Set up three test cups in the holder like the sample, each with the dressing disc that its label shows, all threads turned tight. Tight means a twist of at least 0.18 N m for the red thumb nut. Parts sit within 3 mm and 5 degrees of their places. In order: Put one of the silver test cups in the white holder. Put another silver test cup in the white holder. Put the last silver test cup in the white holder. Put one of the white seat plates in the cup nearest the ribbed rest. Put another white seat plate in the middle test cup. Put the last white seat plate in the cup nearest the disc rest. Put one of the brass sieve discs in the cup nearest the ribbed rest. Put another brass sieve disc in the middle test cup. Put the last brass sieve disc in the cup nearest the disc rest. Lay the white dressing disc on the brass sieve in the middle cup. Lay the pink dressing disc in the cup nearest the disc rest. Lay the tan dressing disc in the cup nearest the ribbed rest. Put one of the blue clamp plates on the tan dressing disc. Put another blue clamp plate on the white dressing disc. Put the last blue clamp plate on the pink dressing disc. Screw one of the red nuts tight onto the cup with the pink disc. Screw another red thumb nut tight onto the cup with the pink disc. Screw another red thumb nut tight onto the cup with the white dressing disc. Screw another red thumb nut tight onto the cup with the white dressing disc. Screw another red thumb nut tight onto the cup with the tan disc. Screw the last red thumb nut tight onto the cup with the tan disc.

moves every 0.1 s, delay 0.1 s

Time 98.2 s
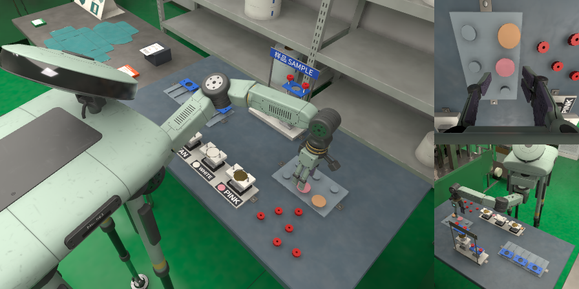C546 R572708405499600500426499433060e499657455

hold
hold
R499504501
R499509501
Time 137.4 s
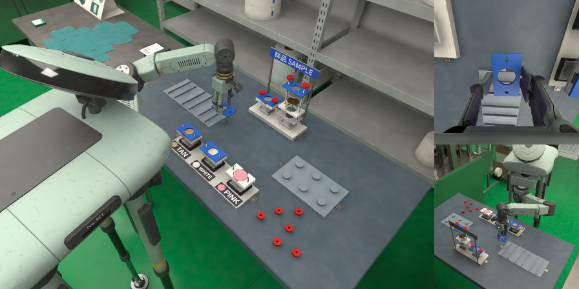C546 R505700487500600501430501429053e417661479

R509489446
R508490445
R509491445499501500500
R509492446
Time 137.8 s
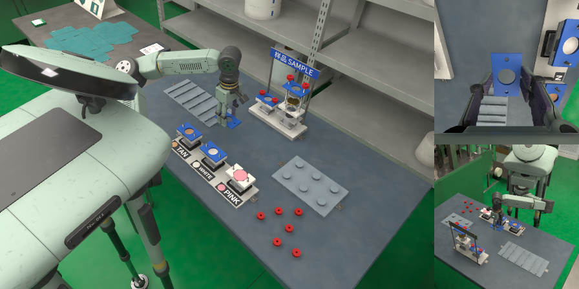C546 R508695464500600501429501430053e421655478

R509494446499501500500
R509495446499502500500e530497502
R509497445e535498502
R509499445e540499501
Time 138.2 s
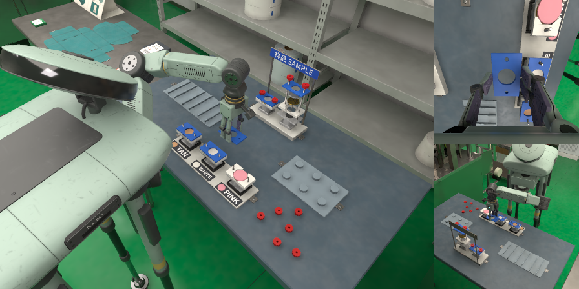C546 R512692441500600501427500431053e431649477

R509501445500501500500e543499499
R508504448e545503498
R507508454499501500500e543506497
R506512463499501500500e533504496
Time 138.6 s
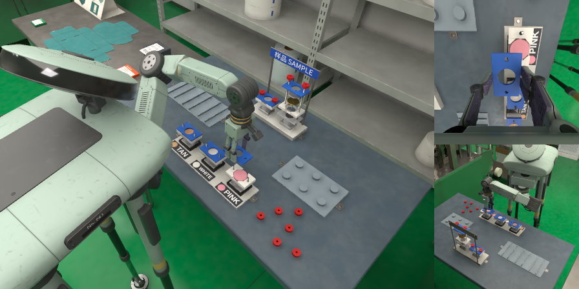C546 R515693418500600501426501432053e449649476

R504513478e519502497
R502511491
R501507498
R500502500
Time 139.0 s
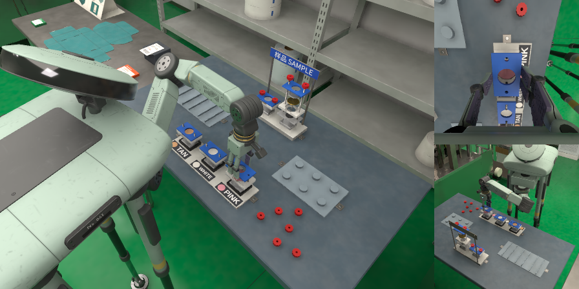C546 R517698408500600501426500433053e459650475

hold
hold
R500500500
R500502500
R500504500
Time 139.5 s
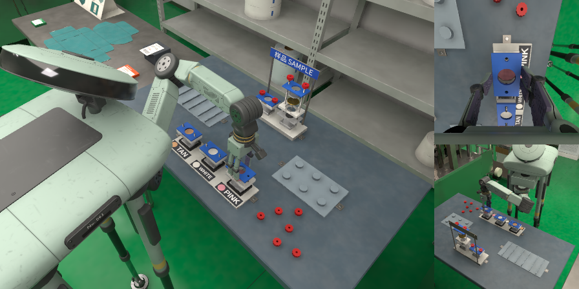C546 R517698408500600500426500433053e459650475

R500505500
R500505500
R500505500
R500505500
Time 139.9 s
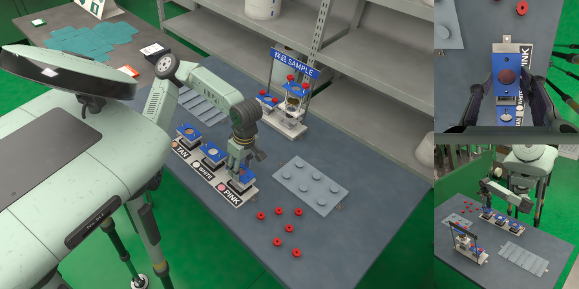C546 R517700408500600500426500433053e459651475

R500505500
R501505500
R501504500
R500504500
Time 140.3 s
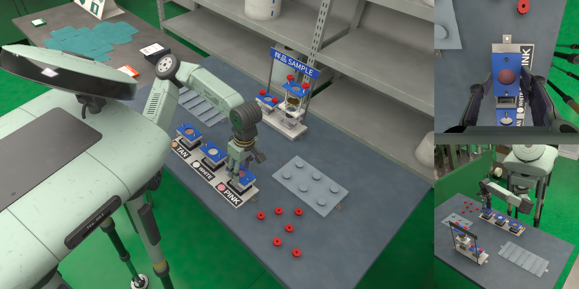C546 R517703408500600500426500433053e459651476

R499504500
hold
R500501500
R500501500500500500510
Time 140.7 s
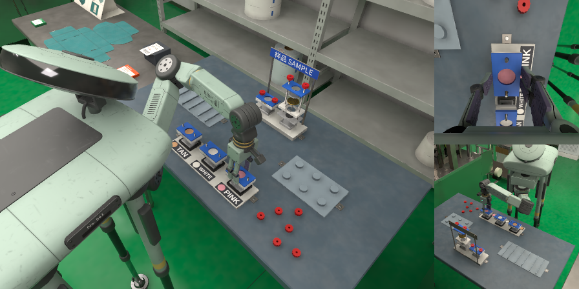C546 R517704408500600500426500433053e459652476

hold
hold
hold
hold
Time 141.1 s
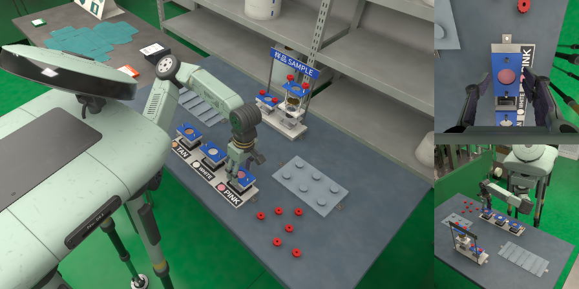C546 R517704408500600500426500433064e459652476

hold
R501494499500499500500e503501500
R504489496500496500478e509503499
R512486487500488500500e523502494
R521487478500479500500e533495487
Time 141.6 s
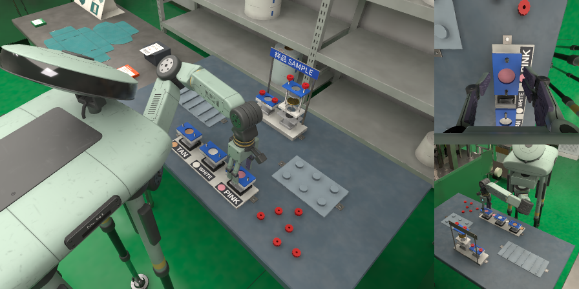C546 R518702407500600500428500431064e461653476

R528492470500471500500e541493481
R531498465500467500500e546497477
R534504462500465500500e548501473
R534507463500464499500e546506473
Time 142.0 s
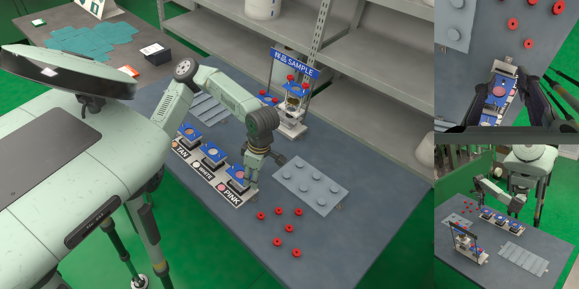C546 R529698395500600500459500409042e478651468

R533510464500464499500e544511473
R532513464500465499500e540510471
R532516464500466499500e533503469
R531517466500468499500e530506470
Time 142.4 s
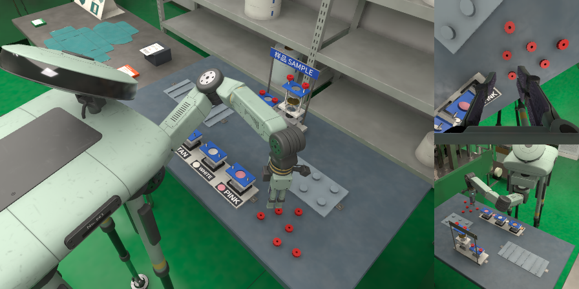C546 R543702380499600501510501401042e497654456

R525517473499474499500e527514476
R520518479499480499500e520514483
R512515488500487499500
R506511494500493499500
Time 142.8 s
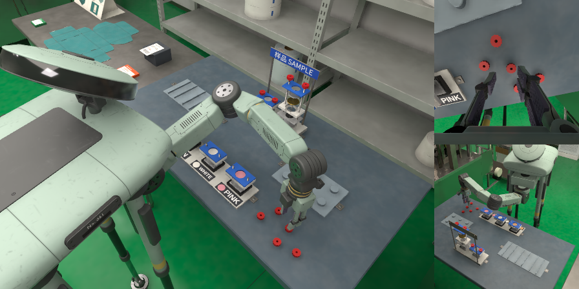C546 R554709368499600500548501412042e508658445

R502506498
hold
hold
hold
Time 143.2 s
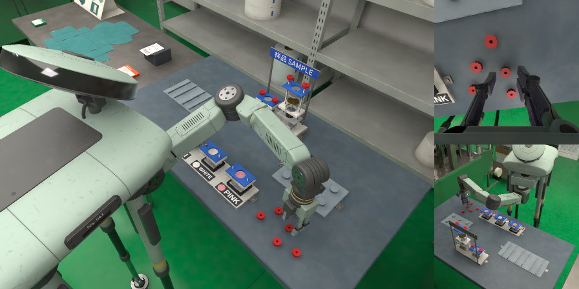C546 R555713366500600500553500415042e509659443

R499504500
R498509500
R498515501
R499517501
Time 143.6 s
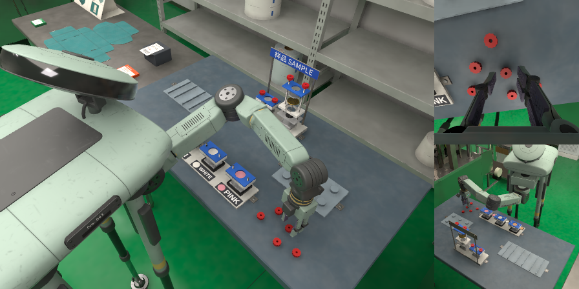C546 R555715366500600500553500415042e509659444

R500515501
R500510500
R500505499
R500502500
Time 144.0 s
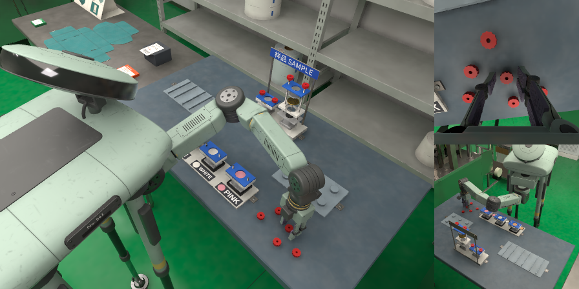C546 R555721366500600500553500415042e510662445

hold
R500500500500500500474
hold
hold
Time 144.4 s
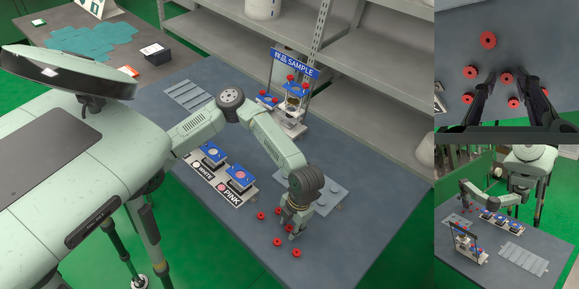C546 R555721366500600500553500415038e510662445

hold
hold
hold
hold
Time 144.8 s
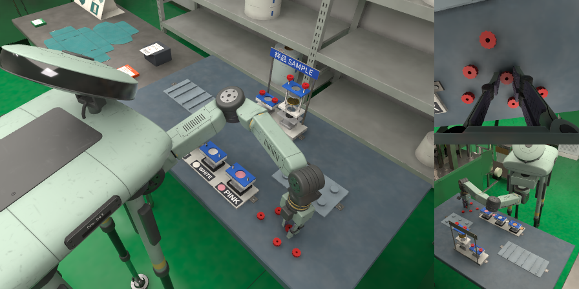C546 R555721366500600500553500415024e510662445

hold
hold
hold
R499493501
R498485502500498500500
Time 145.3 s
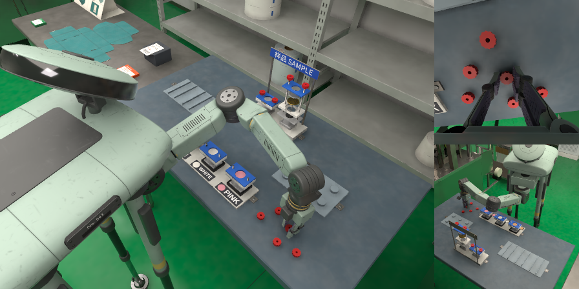C546 R555721366500600500553500415024e510662445

R493474508500492500500
R486467515500484500500
R478466524500475500500e477488522
R472468532500468501500e473495528
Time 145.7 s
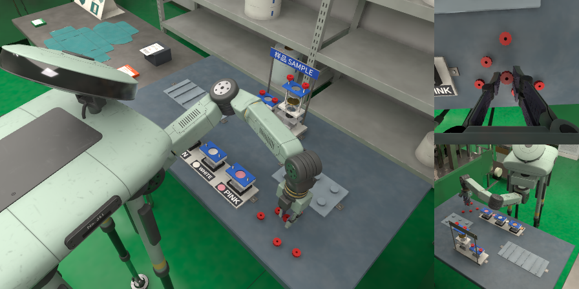C546 R550709371501600500566499425024e505656447

R468473537500463501500e465491531
R467478538500461501500
R465483538500460501500e458493530
R465488538500461501500e459501529
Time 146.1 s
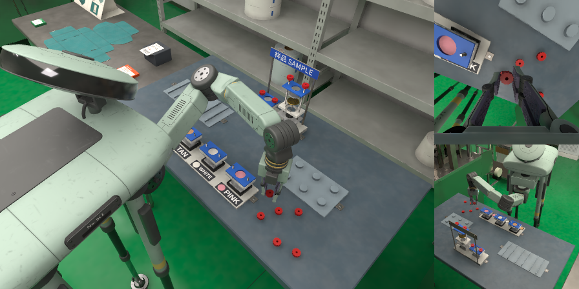C546 R537698386501600500596499471024e490651460

R470494535500465502500e459498524
R475498529500470502500e461494517
R483503518500480501500e473497511
R491507509500490500500
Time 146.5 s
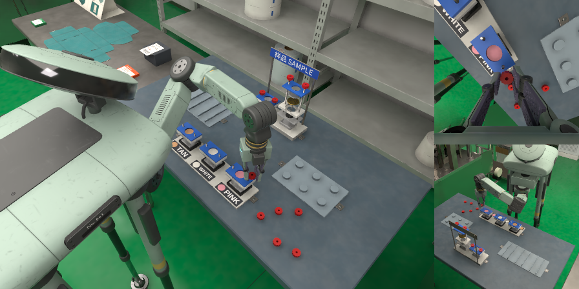C546 R524695400500600500598500518024e472650470

R497506504
R499502502500499501500
R500500500
hold
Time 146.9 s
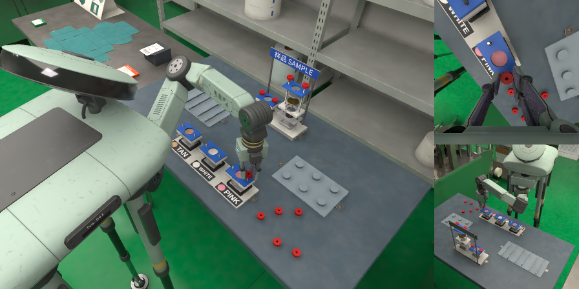C546 R523697401500600500597500524024e469651472

hold
R500501500
R500502500
R500503500
R500504500
